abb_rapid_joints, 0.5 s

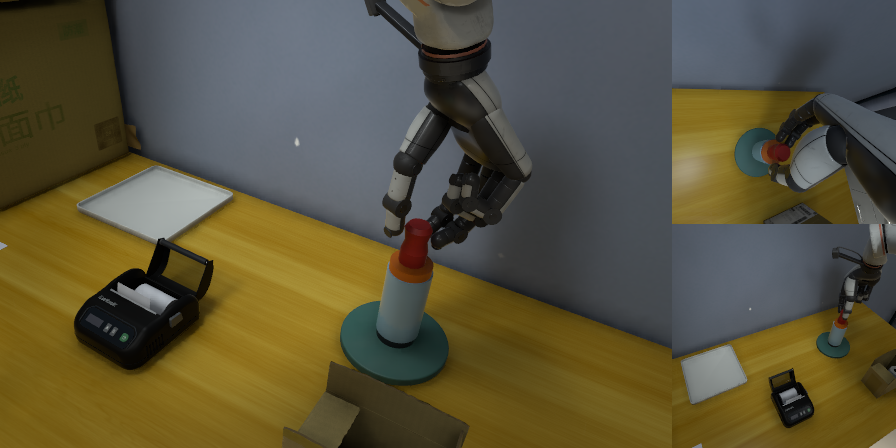R joints 0 25 82 -26 66 5, 700 2 946, -30 10 -95, 89 -32 -32, 41, tips 21 36 177, 34 98 178, 9 98 178, -14 57 94, -30 56 84. Torso joints 426. Camera 260 -281 1262, 61 58 -54, 73 -68 10
MoveAbsJ [0.2,25.3,81.6,-25.6,65.8,5.0], vmax, fine, tool0;
g_MoveTo 41.0;
Set_thumb [21.4,35.7,176.5];
Set_index [33.7,97.9,177.6];
Set_middle [9.3,98.0,178.1];
Set_ring [-14.2,56.8,93.5];
Set_little [-30.2,55.9,84.4];
Set_torso [425.5];

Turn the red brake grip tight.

MoveAbsJ [3.8,28.0,77.7,-7.9,68.4,-51.8], vmax, fine, tool0;
g_MoveTo 40.9;
Set_thumb [21.4,36.0,176.3];
Set_ring [-14.3,56.7,93.5];
Set_little [-29.8,55.9,84.6];
